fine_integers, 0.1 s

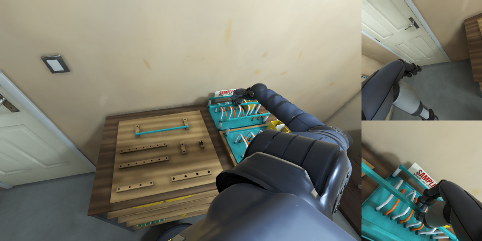R 384 -729 162, 3 -13 -99, 86 -50 9, 4, tips 15 37 124, 24 56 125, 6 56 126, -10 37 62, -21 40 54. L 393 317 429, 0 0 -100, -100 0 0, 96, tips 15 12 123, 21 -106 124, 4 -106 125, -13 -107 122, -28 -104 102. Base. Head -41 49. Camera 110 -52 758, 49 -44 -75, -66 -75 0
38440,-72885,16241,26081,15030,-549,387,1511,3713,12443,2350,5617,12512,646,5584,12561,-980,3723,6220,-2122,3970,5403,39280,31710,42943,22209,-22203,-13,9600,1503,1200,12308,2111,-10568,12423,401,-10623,12529,-1256,-10689,12155,-2817,-10438,10222,0,0,0,-7216,8505

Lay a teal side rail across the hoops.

30914,-73609,16087,26194,14975,-601,0,1596,4647,12127,2275,5214,12371,571,5181,12362,-990,3724,6238,-2095,3974,5387,39215,31717,42956,22214,-22212,3,9600,1503,1200,12308,2111,-10568,12423,400,-10623,12529,-1256,-10689,12155,-2817,-10438,10222,-5,-25,-5,-7212,8505
